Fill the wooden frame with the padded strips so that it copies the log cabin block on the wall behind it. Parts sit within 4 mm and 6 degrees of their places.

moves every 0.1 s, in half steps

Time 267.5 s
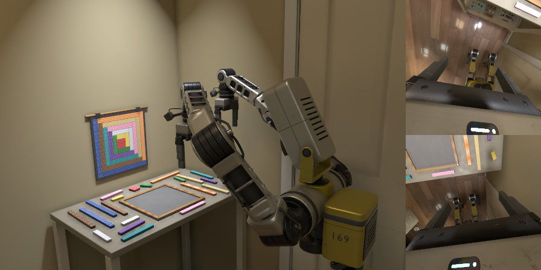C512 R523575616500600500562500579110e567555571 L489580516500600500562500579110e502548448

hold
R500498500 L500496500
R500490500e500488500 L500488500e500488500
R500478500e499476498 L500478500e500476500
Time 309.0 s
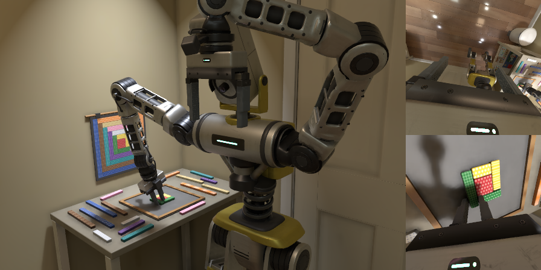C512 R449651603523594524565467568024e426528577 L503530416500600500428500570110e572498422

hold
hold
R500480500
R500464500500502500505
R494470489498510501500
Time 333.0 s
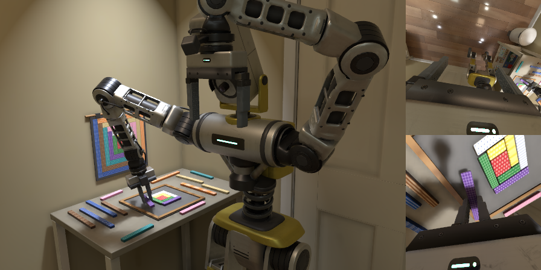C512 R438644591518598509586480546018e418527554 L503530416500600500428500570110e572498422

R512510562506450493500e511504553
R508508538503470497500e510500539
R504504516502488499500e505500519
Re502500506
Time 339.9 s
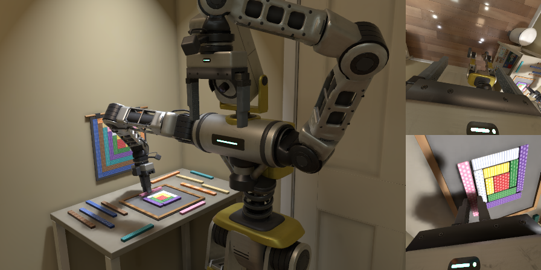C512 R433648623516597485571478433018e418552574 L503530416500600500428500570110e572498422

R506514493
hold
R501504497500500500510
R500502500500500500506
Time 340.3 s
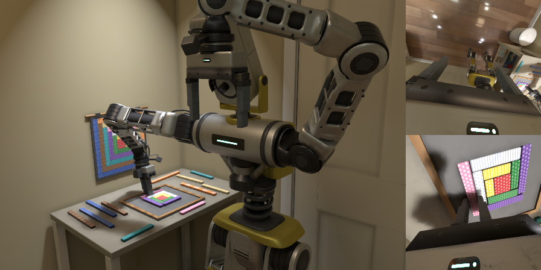C512 R434650623516598485571478433029e418552574 L503530416500600500428500570110e572498422

hold
hold
hold
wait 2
R500482500
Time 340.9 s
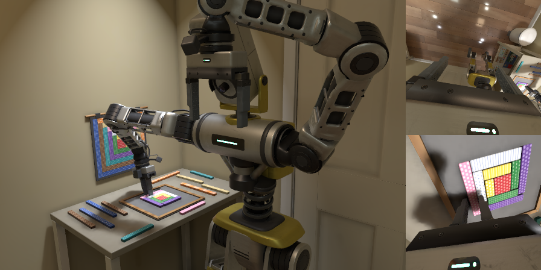C512 R434650623516598485571478433024e418552575 L503530416500600500428500570110e572498422

R505466496500500500503
R525468482501500502500
R550482469504500505500
R578492452507500508500
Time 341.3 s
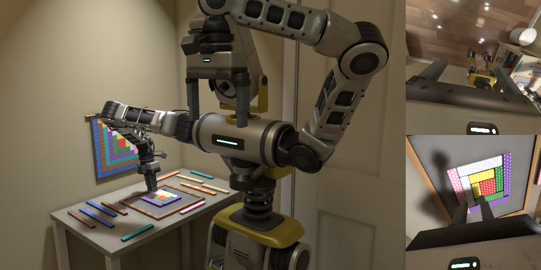C512 R442644618513598487571481432027e416549570 L503530416500600500428500570110e572498422

R597498439510500509500
R607502433510498509500
R609504430510498509500
R609506430508498510500
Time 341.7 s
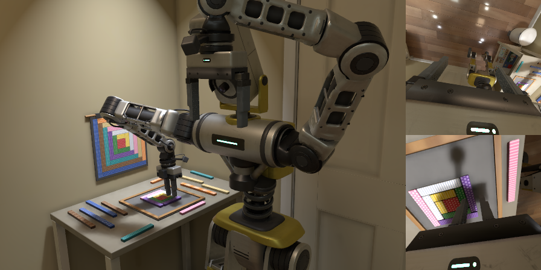C512 R464645603506600495572492432027e417545570 L503530416500600500428500570110e572498422

R605510433507498508500
R594514442507498508500
R574516453507500506500
R545512473
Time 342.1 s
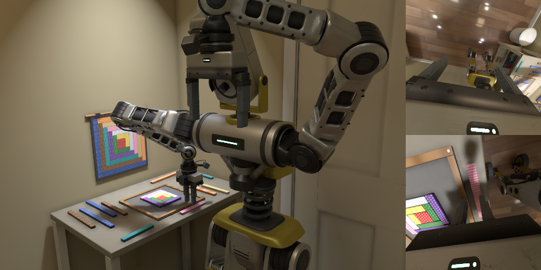C512 R482647593500600499573499431027e423552583 L503530416500600500428500570110e572498422

R519508489501498502500
R505502496500498500500
hold
hold
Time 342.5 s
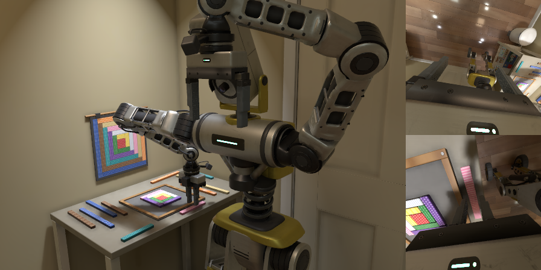C512 R484648591500600500573500432027e424553585 L503530416500600500428500570110e572498422

hold
R498514501
R498524501
R500520500
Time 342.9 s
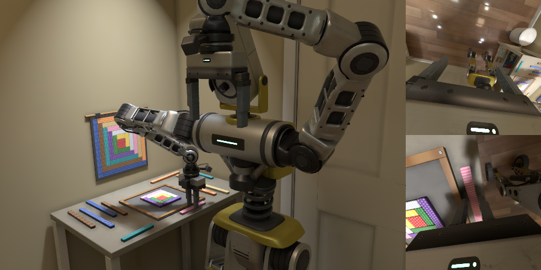C512 R484651591500600500573500432027e425554587 L503530416500600500428500570110e572498422

R500512500
R500506500
hold
hold
R500500500500500500472
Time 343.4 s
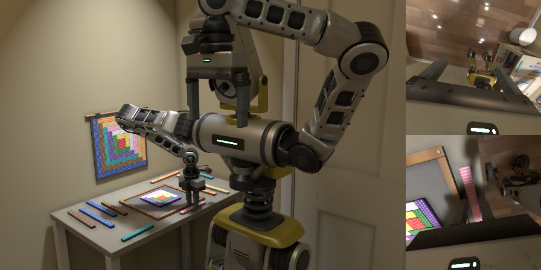C512 R484652591500600500573500432027e426555588 L503530416500600500428500570110e572498422

hold
hold
hold
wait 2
R500478500
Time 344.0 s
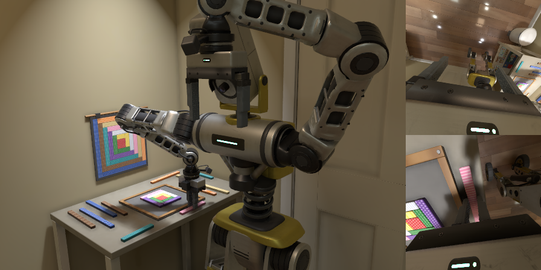C512 R484652591500600500573500432018e426555588 L503530416500600500428500570110e572498422

R499460503501496502500
R491464516503482503500
R482480532504464505500
R472488551505444507500
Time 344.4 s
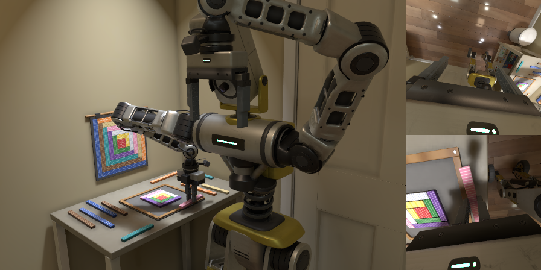C512 R482645594498600501582503443018e423552583 L503530416500600500428500570110e572498422

R463490563504428511500
R459492568505422513500
R459496568503422514500
R460498566500422513500
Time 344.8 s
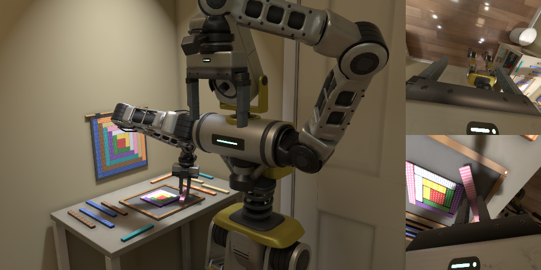C512 R474644609488599500599512496018e423553584 L503530416500600500428500570110e572498422

R460500566499422513500
R460502566497424514500
R463504563496426512500
R469506554495434510500
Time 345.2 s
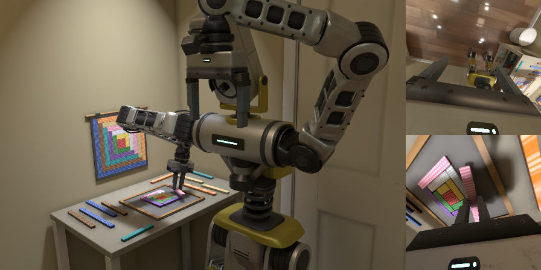C512 R465644623482598488584522550018e426556589 L503530416500600500428500570110e572498422

R475510543496448508500
R484508527498470505500
R493504511501488502500
R499502503500496500500
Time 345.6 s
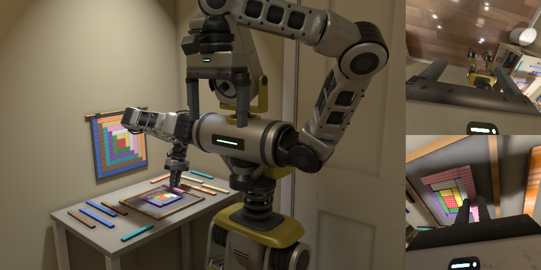C512 R462646629482597482567526570018e429558592 L503530416500600500428500570110e572498422

hold
R500500500
hold
R499502498
R499512498
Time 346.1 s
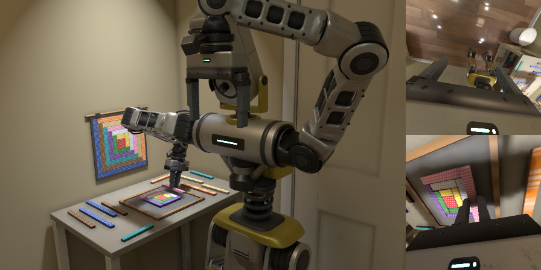C512 R461646629482597481567526570018e429558592 L503530416500600500428500570110e572498422

R499522498
R497520497
R493514494
hold
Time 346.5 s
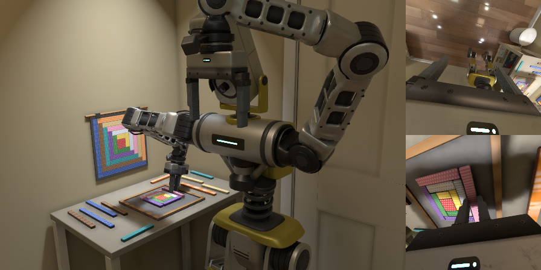C512 R461650628482597481567526570018e430558593 L503530416500600500428500570110e572498422

R497502497500500500510
R500500500500500500506
R500500500
hold
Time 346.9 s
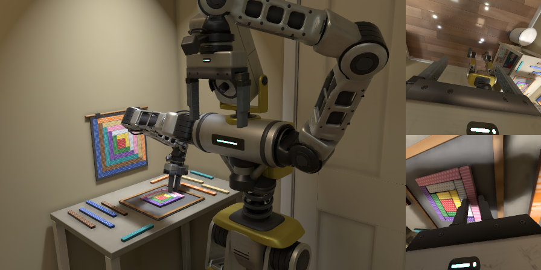C512 R460650628482597481567526570024e430558593 L503530416500600500428500570110e572498422

hold
hold
R500482500
R498464494502498499505
R491468469502486499500
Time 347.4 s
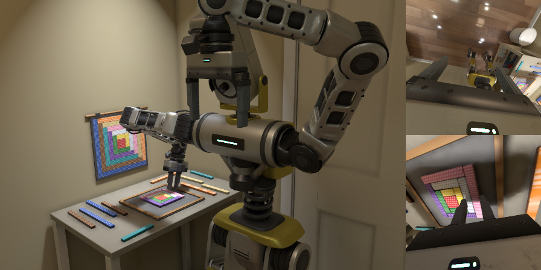C512 R460646627482597482566526570029e428557591 L503530416500600500428500570110e572498422

R484484440501468497500
R474492407503450497500
R468496384506436498500
R466498374506432498500
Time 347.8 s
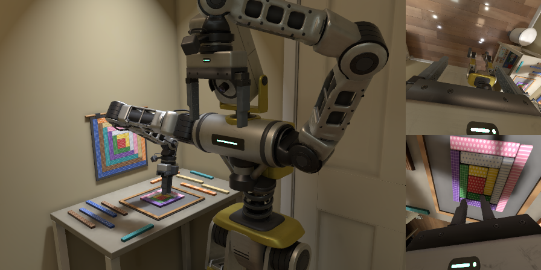C512 R454644605492598480533522592029e419550577 L503530416500600500428500570110e572498422

R466500372506432498500
R464502375506430498500
R464504375506430498500
R462504375506432500500e495460372
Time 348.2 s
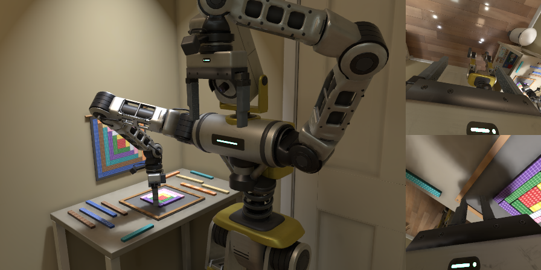C512 R447644578503599484483517597029e413539552 L503530416500600500428500570110e572498422

R462504375505432502500
R463506377505430502500
R464508379505432502500
R467512393503442503500
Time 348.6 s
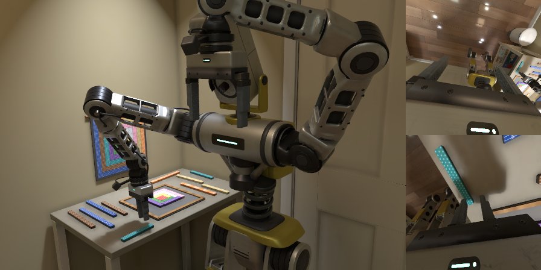C512 R439646552508599491437512577029e418532522 L503530416500600500428500570110e572498422

R473514414501454504500e544506388
R482510447501472502500e535516417
R493504475e521516454
R495502493498498501500e506508483
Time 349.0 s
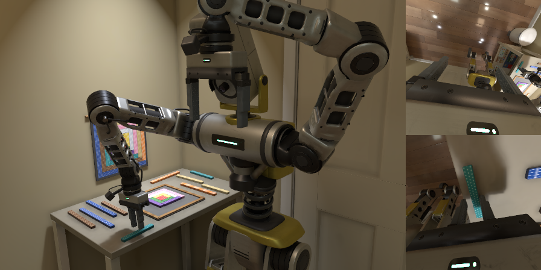C512 R436648542508599494424511565029e425534505 L503530416500600500428500570110e572498422

Re499502498
hold
hold
R499514503e499524485
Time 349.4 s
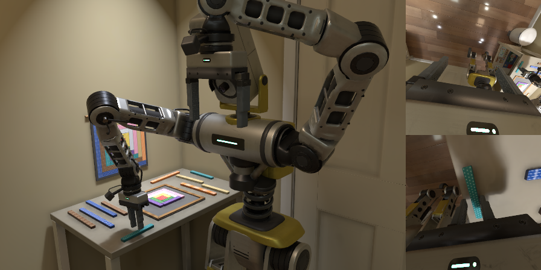C512 R435648542508599493424511565029e425534504 L503530416500600500428500570110e572498422

R498526505500502500500e499546475
R497522503e502540476
R498512501e504524482
R500506500e505518485
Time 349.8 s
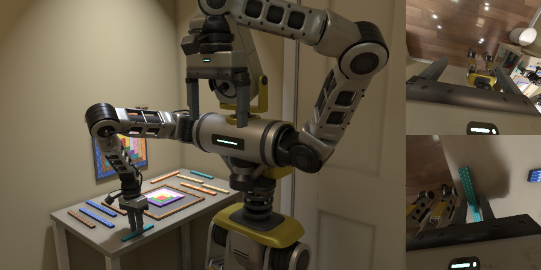C512 R435652542508599493425511565029e425542500 L503530416500600500428500570110e572498422

Re507514485
hold
hold
hold
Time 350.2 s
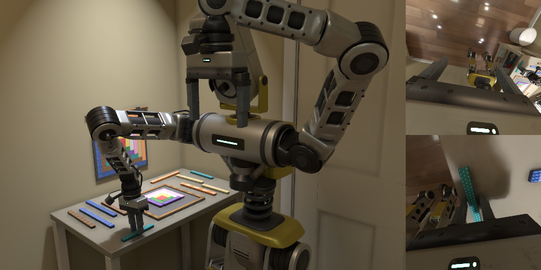C512 R435652542508599493425511565029e426544498 L503530416500600500428500570110e572498422

R500500500500500500470
hold
hold
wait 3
R500478500e514492486
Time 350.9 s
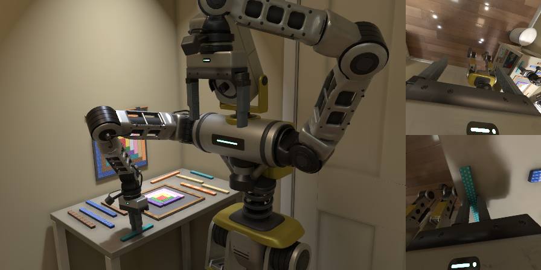C512 R435652542508599493425511565018e426544498 L503530416500600500428500570110e572498422

R501460504500504500500e521484477
R502468512500518500500
R503484526497538499500
R504490541497560497500
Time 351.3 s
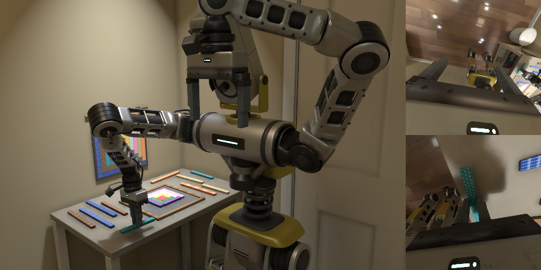C512 R436646545507599491435511575018e427541498 L504530416500600500428500570110e572498422

R507490553494574496500
R510492556495580498500
R511496558496582500500
R511496558494582500500e465492607
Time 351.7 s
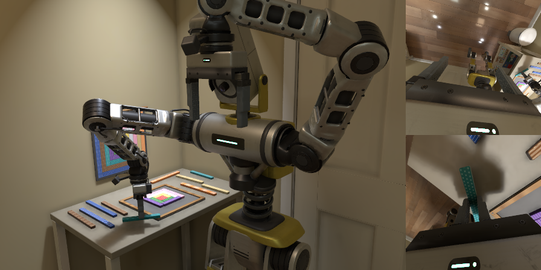C512 R437644557502599485488515598018e417541516 L503530416500600500428500570110e572498422

R513498557494582500500e475490616
R515498558494582500500e483498604
R517498558494582502500e489502596
R520498554495582504500e495508591
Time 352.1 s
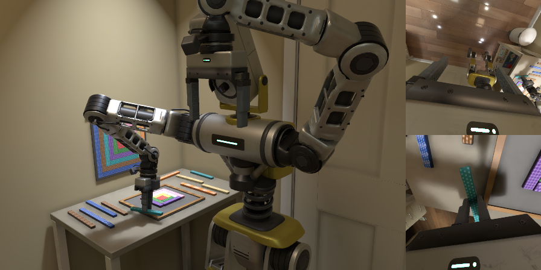C512 R440644570490598482547520586018e412540540 L503529416500600500428500570110e572498422

R525500555497582503500
R529500555498580505500
R530500553498580505500
R534500551498582505500
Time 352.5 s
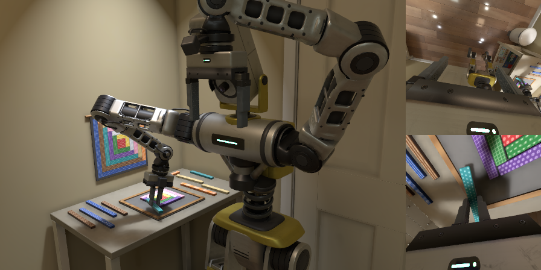C512 R446644580479597488584524549018e413543558 L503530416500600500428500570110e572498422

R538500550498582507500
R542500551500582506500
R543502548502582506500
R544504545502582506500
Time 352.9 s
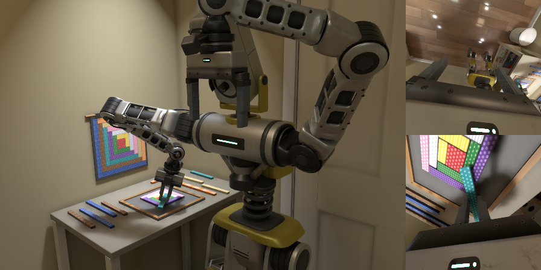C512 R455644592471596506594529483018e417546572 L503530416500600500428500570110e572498422

R546506545502580506500
R542506538502568506500
R534506530503554503500
R521506518503534501500
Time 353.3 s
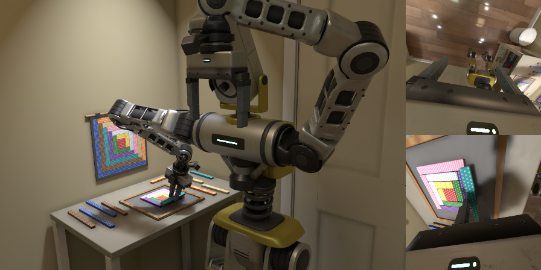C512 R463645600474594520575533442018e421550581 L503530416500600500428500570110e572498422

R510502509
R501500504500502500500
hold
R500500500500500500500
hold
R500502500
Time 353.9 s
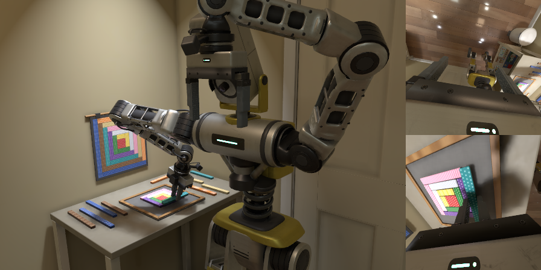C512 R466646602476594523568534435018e422550581 L503530416500600500428500570110e572498422

R500514500
R498526501
R495522504
R494512507
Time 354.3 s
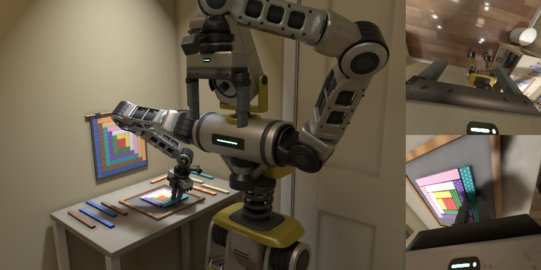C512 R465650602476594523568534435018e423552584 L503530416500600500428500570110e572498422

R495506504
R498504501500500500510
R500502500500500500506
hold
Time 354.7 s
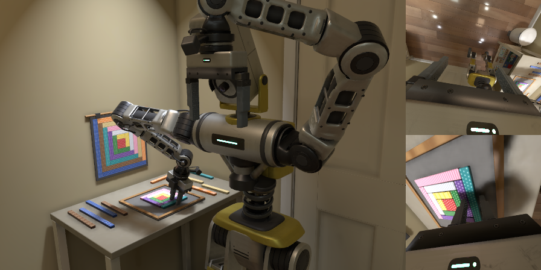C512 R465651603476594523568534435028e423552584 L503530416500600500428500570110e572498422

hold
hold
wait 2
R500480500
R501464504500498500505
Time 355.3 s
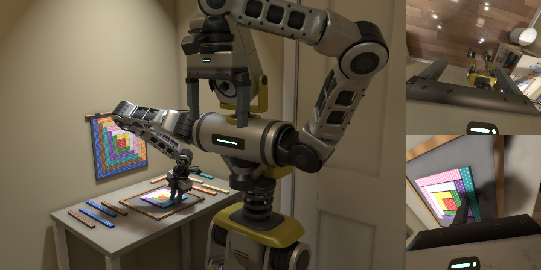C512 R465650603476594523568533435024e423551583 L503530416500600500428500570110e572498422

R512470526497486497500
R524484553493470492500
R539492584491452486500
R549494603489440483500
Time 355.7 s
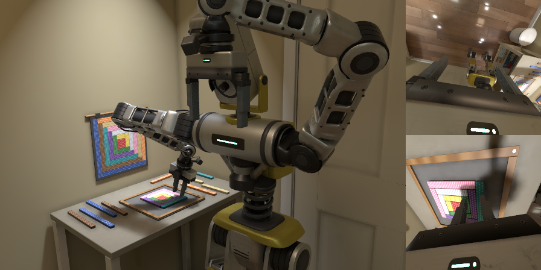C512 R468644611477596516579528446029e424553585 L503530416500600500428500570110e572498422

R557496613492436479500
R557500613494436479500
R556502616496436478500
R556502618501434478500
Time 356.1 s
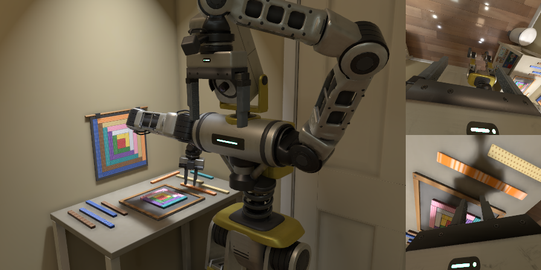C512 R480644635488599501598512488029e435560598 L503530416500600500428500570110e572498422

R555504620503434480500
R556504622505436479500
R554506623509434479500
R551510620512436481500
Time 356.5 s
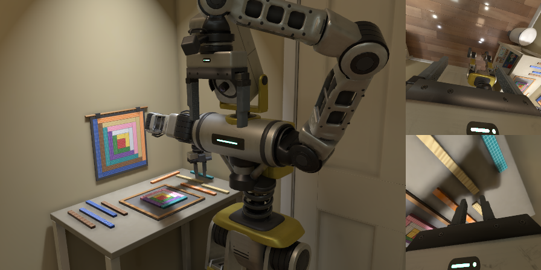C512 R494645665506600502590494542029e451566608 L503530416500600500428500570110e572498422

R544514607512444485500
R534514587511456490500
R519512553509474495500
R505506524504488499500
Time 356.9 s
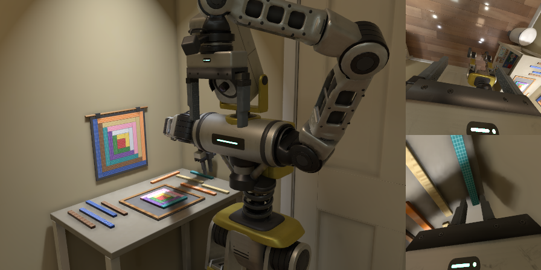C512 R502647682513599511572484567029e468572613 L504530416500600500428500570110e572498422

R497502510
hold
R500502500
hold
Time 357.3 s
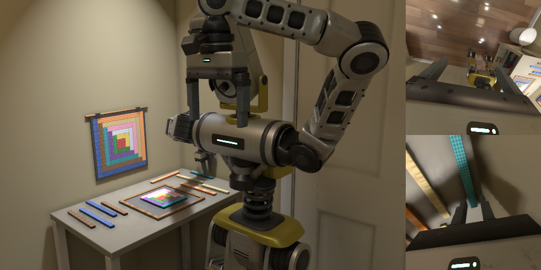C512 R502647684513599512570483569029e469572614 L503530416500600500428500570110e572498422

hold
hold
R499516498502502499500
R499530496
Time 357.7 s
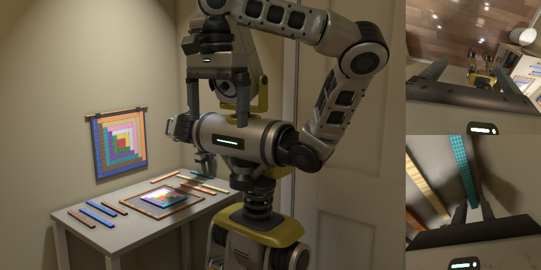C512 R502650684513598512571482569029e469573613 L504530416500600500428500570110e572498422

R501526497500502500500
R502514499
hold
R498502501
R500500500500500500470
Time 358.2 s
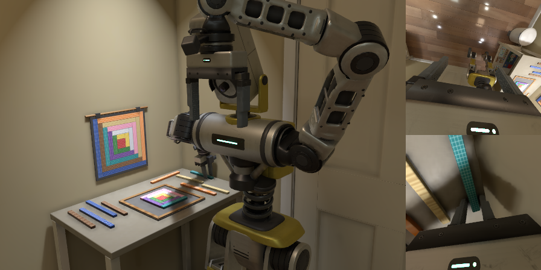C512 R502652684513598512571482568029e470575613 L503530416500600500428500570110e572498422

R500500500
hold
hold
hold
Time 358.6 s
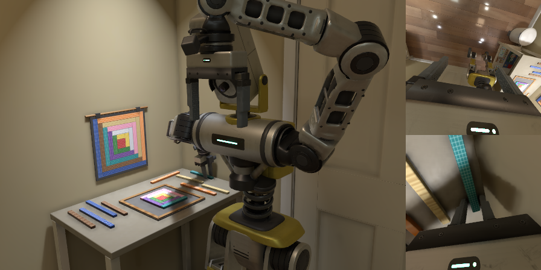C512 R502652684513598512571483568028e470575613 L503530416500600500428500570110e572498422

hold
hold
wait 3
R500480500
R499460496
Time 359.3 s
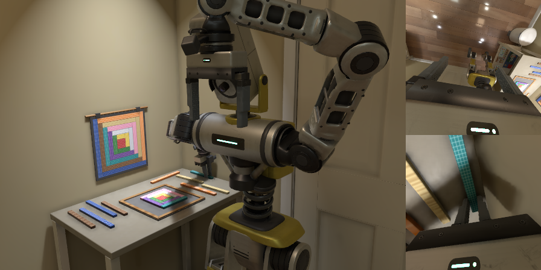C512 R502651683513598512571483568019e470574613 L503530416500600500428500570110e572498422

R485464478
R469482452502500499500
R454490427503500497500
R443492410502498495500
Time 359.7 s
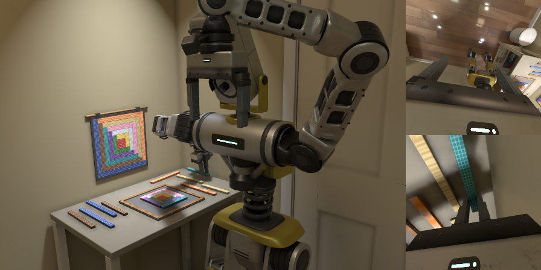C512 R498646677513598514571481568019e453568609 L504530416500600500428500570110e572498422

R440492401502498495500
R438494397502500495500
R438498395502500495500
R436500396
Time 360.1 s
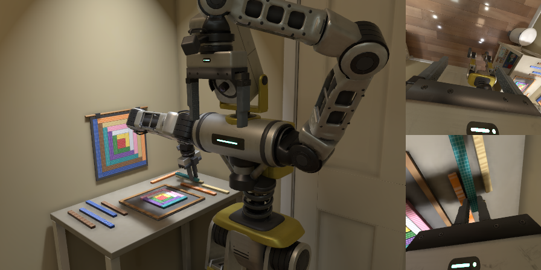C512 R485644655516597517569477568018e431558594 L503530416500600500428500570110e572498422

R438500397501498497500e434458420
R438500397503498497500e444458416
R438500397502500495500
R437500398502500495500
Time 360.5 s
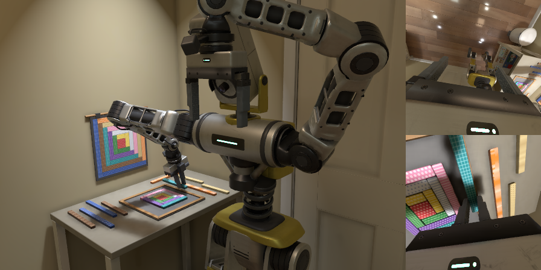C512 R471644633518596519568473568018e419548576 L503530416500600500428500570110e572498422

R437500399503500497500
R437502399503498497500
R437504399503498497500
R437506399503498497500
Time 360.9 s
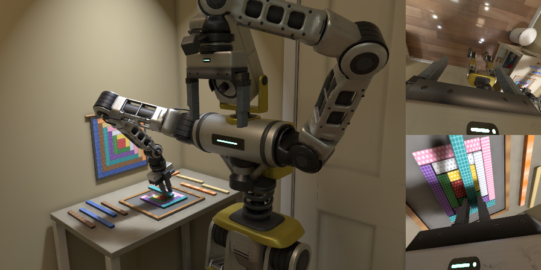C512 R455644608521595523566469568018e414538557 L503530416500600500428500570110e572498422

R445508409503500497500
R454510427501500497500
R471508455
R486504480
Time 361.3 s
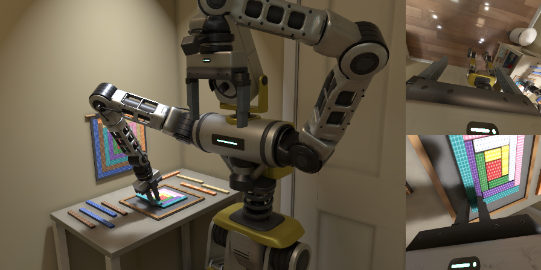C512 R446646592523594524565467568018e415531548 L503530416500600500428500570110e572498422

R495502493500500500500
hold
hold
hold
